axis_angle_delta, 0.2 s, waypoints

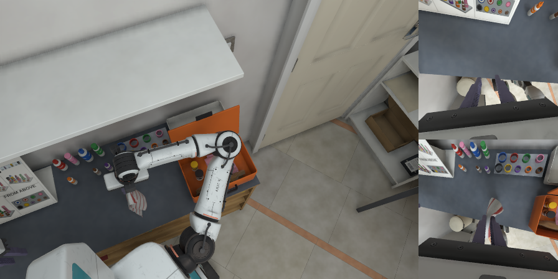R 362 -167 302, 14 21 -97, -29 -93 -24, 12. L 456 288 192, -4 -8 -100, -5 -100 8, 40. Base. Camera -14 -242 1281, 31 -26 -91, -65 -76 -1

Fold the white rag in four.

right position: 0.0 0.0 0.0; gripper: 0.8
left position: 0.0 0.0 0.0; rotation: -0.62 0.25 0.75 0.1
base: 0.0 0.0 0.0
